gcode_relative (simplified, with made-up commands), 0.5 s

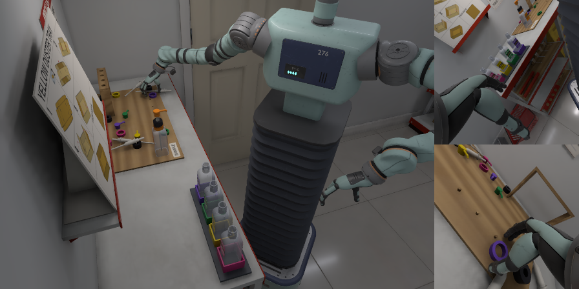R -71 -759 31, 0 0 -100, 82 -57 0, 58, tips 13 3 105, 18 73 105, 4 75 105. L 335 209 183, 0 0 -100, -50 87 0, 81, tips 13 10 103, 18 -89 104, 3 -90 105. Base. Camera 1014 160 879, -68 -34 -65, -46 89 1

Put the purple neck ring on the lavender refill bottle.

T1 G91 G1 X0.2 Y0.2 Z-7.3 A0.3 B-0.1 C0.2 S41.9
T1 M100 (thumb) 0.5 4.5 0.0
T1 M100 (index) -0.1 -7.6 0.0
T1 M100 (middle) 0.1 -7.1 0.0
